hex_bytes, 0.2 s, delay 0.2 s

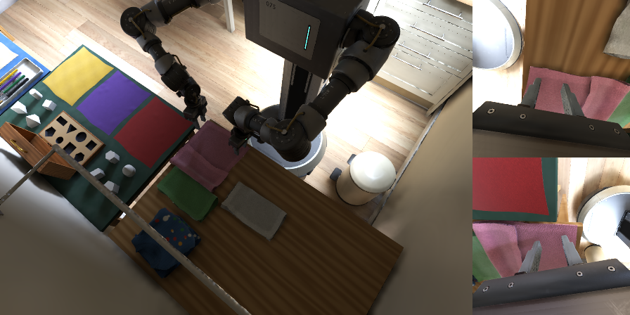R -248 1104 614, 3 98 -21, 44 17 88, 40. L -70 1117 489, -12 99 -12, -63 -17 -76, 40. Base. Camera 1949, -7 93 37, 100 8 0

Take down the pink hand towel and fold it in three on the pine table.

7D488D82577A8AF8E3A327FB77E82088A8147E8A30800800800
